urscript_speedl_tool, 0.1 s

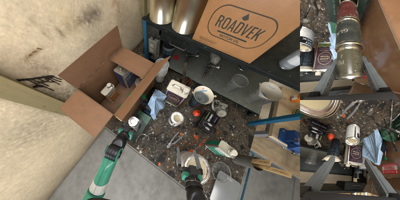R 202 619 -63, 13 65 75, -98 0 17, 80. L -103 680 117, 27 64 72, -94 1 35, 59. Base. Head 10 69. Camera 943, 0 93 36, 100 0 0

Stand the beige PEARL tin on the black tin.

speedl(in_tool([0.000, 0.000, 0.000, 0.00, 0.00, 0.00]), a=5) # right
rq_move(0) # right
speedl(in_tool([0.000, 0.000, 0.000, 0.00, 0.00, 0.00]), a=5) # left
rq_move(0) # left
set_base([0.000, 0.000, 0.00])
set_head([0.00, 0.00])
